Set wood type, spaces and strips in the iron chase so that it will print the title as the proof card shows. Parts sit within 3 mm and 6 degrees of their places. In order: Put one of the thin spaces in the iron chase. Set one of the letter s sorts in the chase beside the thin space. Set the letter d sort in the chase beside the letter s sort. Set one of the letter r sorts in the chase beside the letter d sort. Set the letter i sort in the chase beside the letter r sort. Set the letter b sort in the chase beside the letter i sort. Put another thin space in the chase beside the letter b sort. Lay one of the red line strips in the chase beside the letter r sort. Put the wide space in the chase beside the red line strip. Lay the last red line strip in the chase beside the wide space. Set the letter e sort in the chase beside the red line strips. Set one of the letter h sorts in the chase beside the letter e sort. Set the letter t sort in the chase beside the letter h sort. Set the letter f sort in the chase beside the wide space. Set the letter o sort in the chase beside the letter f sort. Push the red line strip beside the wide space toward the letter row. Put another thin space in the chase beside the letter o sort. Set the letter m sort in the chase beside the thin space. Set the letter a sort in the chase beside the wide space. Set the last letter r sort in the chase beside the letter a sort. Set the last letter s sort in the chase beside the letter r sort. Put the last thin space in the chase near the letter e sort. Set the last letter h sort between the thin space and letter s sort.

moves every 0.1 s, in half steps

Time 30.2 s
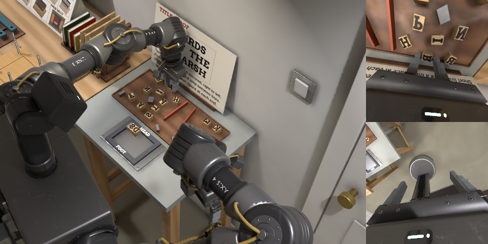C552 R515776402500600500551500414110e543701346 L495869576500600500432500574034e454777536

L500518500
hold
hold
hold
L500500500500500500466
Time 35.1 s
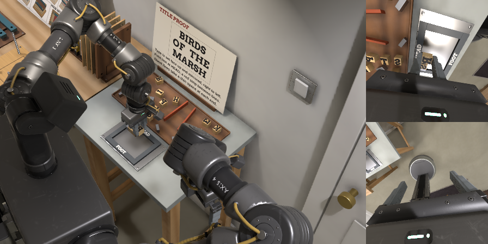C552 R515776402500600500551500414110e543701346 L469863521500600500428500430025e429759551

L500532500
L500532502
L499524506
L497514509
L499506508
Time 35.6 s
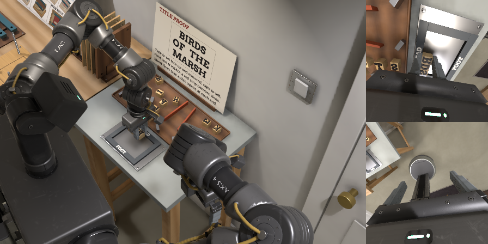C552 R515776402500600500551500414110e543701346 L469870522500600500428500430025e430763550

L499504504500500500510
L500502502500500500506
hold
hold
hold
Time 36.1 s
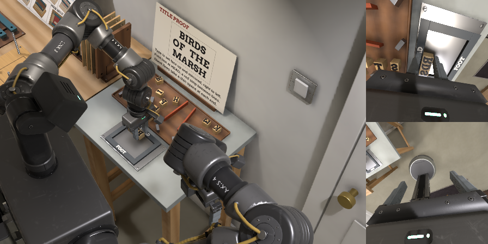C552 R515776402500600500551500414110e543701346 L469870522500600500428500430031e429764551

hold
hold
hold
L500496500
L500490498
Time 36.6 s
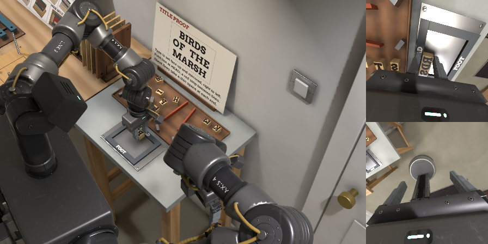C552 R515776402500600500551500414110e543701346 L469870522500600500428500430031e429764551

L500476498
L502464502500496500500
L507460519502480500500
L514466542502458500503
L521480571500428500500
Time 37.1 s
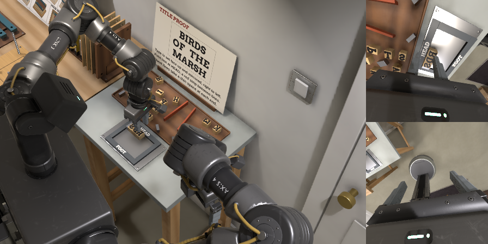C552 R515776402500600500551500414110e543701346 L471862527500600501443501418033e427759551

L527492593500406500500e487496504
L533500604500394500500e498500500
L533500606500392500500
L533500604500392500500
L533500606502390500500
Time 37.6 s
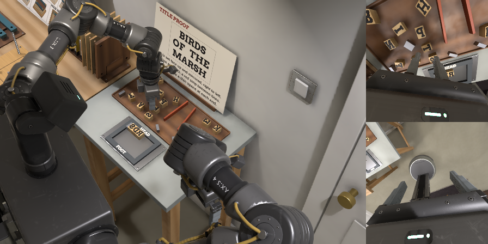C552 R515776402500600500551500414110e543701346 L479862552500600499529500404034e426760552

L533500604502394500500
L529502594502404500500
L521508569502428500500
L514512542502456500500
L507512517502480500500
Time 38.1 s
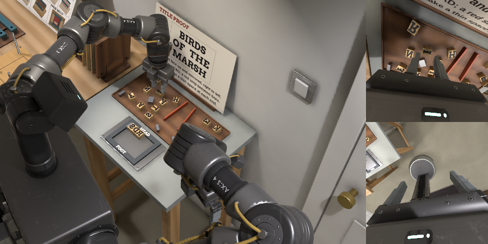C552 R515776402500600500551500414110e543701346 L484863570500600500580500440034e434766549

hold
L500502500
hold
hold
hold
L500508500500502500500
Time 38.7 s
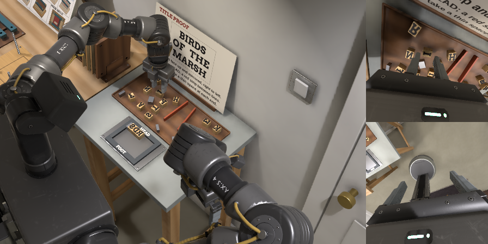C552 R515776402500600500551500414110e543701346 L485864570500600500581500441034e435766548

L500518500
L498530500
L498536502
L500528502
L500518500
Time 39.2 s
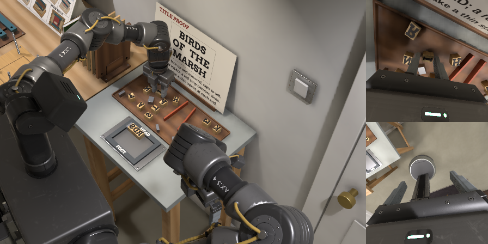C552 R515776402500600500551500414110e543701346 L485871571500600500581500441034e436771547

hold
hold
hold
L500500500500500500466
hold
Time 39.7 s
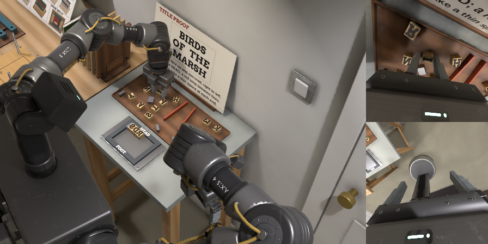C552 R515776402500600500551500414110e543701346 L484871571500600500581500441031e437771547

hold
hold
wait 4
L500496500
L500490500
L500476500
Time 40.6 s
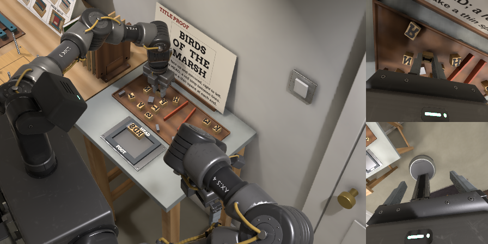C552 R515776402500600500551500414110e543701346 L485870571500600500581500441025e436771547

L500462498
L498454490500492500500
L493456473500482500500
L487470439500456500500
L479486406498430500500e452496515
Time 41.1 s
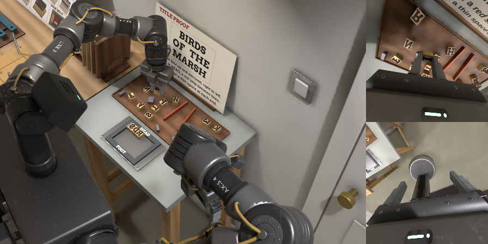C552 R515776402500600500551500414110e543701346 L483861563500600501591500458025e431765550

L475496383498412500500e457508512
L473498375498406500500e471514507
L472500369498404500500e482518503
L473500373498404500500e498506500
L473502375498406500500e515504495
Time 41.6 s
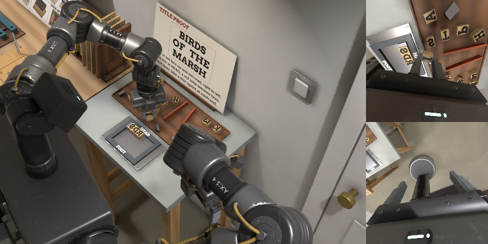C552 R515776402500600500551500414110e543701345 L476861532501600501593499536025e424768552

L475504385498414500500e533496490
L480510414498436502500e533500490
L488512447498460500500
L494512477498482500500
hold
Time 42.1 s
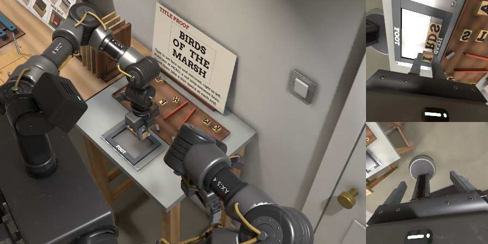C552 R515776402500600500551500414110e543701346 L473863517500600500572500570025e429769550

L500504500
hold
hold
hold
hold
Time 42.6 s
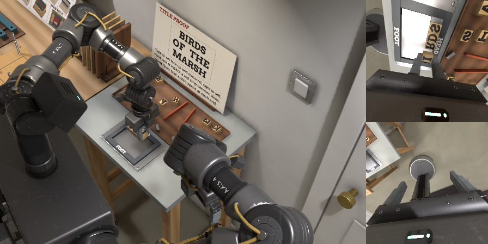C552 R515776402500600500551500414110e543701346 L473863517500600500572500570025e429769550

L500510500
L500522498
L500532498
L502532500
L501524504
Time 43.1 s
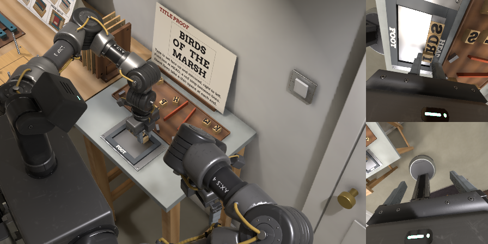C552 R515776402500600500551500414110e543701345 L473869517500600500572500570025e430772549

L500512510
L499506508
L499506506500500500510
L498506502502500500506
hold
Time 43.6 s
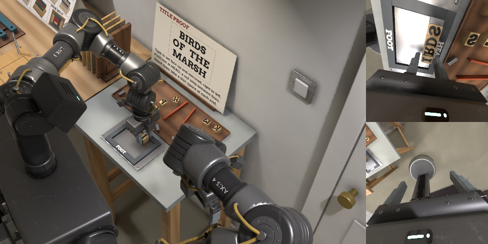C552 R515776402500600500551500414110e543701345 L473871518500600500572500570035e429774549

L500500500500500500500
L500498500
hold
hold
hold
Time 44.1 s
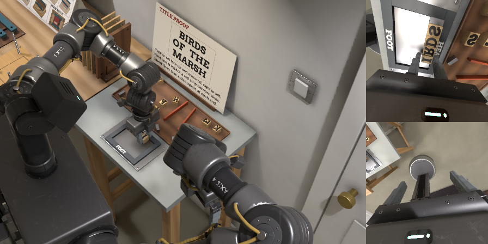C552 R515776402500600500551500414110e543701346 L473870518500600500572500570031e429774549

hold
hold
hold
L500496498
L500490498
L502476498
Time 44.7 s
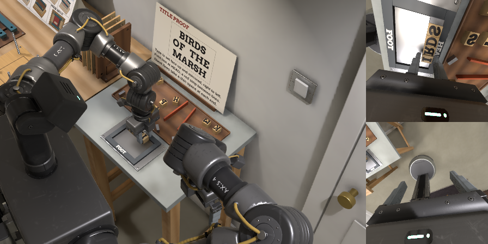C552 R515776402500600500551500414110e543701345 L473870518500600500572500570031e429773550

L506462499500498500500
L525460502500486500500
L552466507500468500503
L590482512500448502500e569488475
L619492517500432502500e585494464
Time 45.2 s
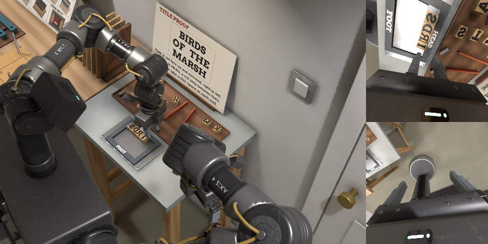C552 R514775402500600500551500414110e543701346 L482862519500600500557500582034e435769548

L633498519500424500500e599506452
L633500519500422500500e598512444
L629502519502422500500e600512433
L619504517502428500500e597504428
L590508512502446498500e574498440
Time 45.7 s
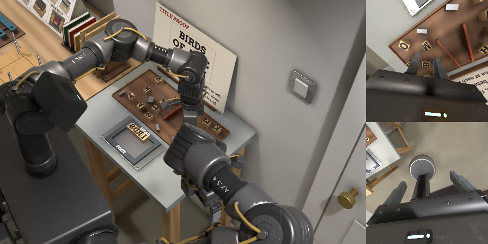C552 R515776402500600500551500414110e543701346 L514862524499600500495500600034e460770533

L556510508502468498500
L525510506502486498500
L507508503
hold
hold
